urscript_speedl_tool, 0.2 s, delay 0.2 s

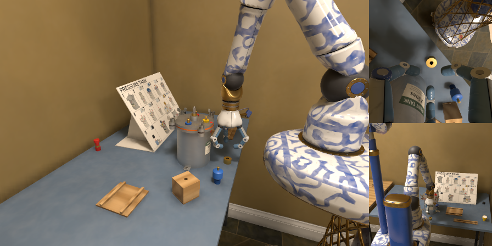R 162 383 702, 1 100 -1, -3 -1 -100, 45, tips 0 -31 132, 27 15 132, -26 15 132. Base. Camera 453, 0 38 93, 100 0 0

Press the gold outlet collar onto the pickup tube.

speedl(in_tool([0.002, -0.001, 0.021, 0.01, -0.01, -0.02]), a=5)
rq_move(174)
set_thumb([0.000, 0.000, 0.000])
set_index([0.000, 0.000, 0.000])
set_middle([0.000, 0.000, 0.000])
set_base([0.000, 0.000, 0.00])
